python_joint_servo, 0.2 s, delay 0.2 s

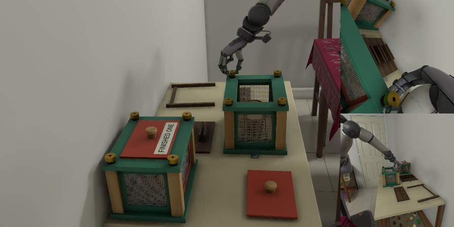R joints 145 34 15 104 -81 -24 50, 555 -205 179, 0 0 -100, 100 6 0, 19, tips 10 22 104, 20 53 104, 5 55 105, -9 36 47. Torso joints 738. Base. Camera 826 1042 661, -3 -90 -44, -99 8 -9
arm.servo_j([2.537, 0.598, 0.270, 1.819, -1.420, -0.416, 0.874])
arm.gripper.move(0.019)
arm.move_thumb(0.010, 0.022, 0.104)
arm.move_index(0.020, 0.053, 0.104)
arm.move_middle(0.005, 0.055, 0.105)
arm.move_ring(-0.009, 0.036, 0.047)
torso.move(0.738)
base.move(0.000, 0.000, 0.000)

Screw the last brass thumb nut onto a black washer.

arm.servo_j([2.505, 0.173, 0.185, 1.745, -1.282, -0.739, 1.819])
arm.gripper.move(0.004)
arm.move_thumb(0.013, 0.034, 0.102)
arm.move_index(0.019, 0.049, 0.103)
arm.move_middle(0.005, 0.050, 0.103)
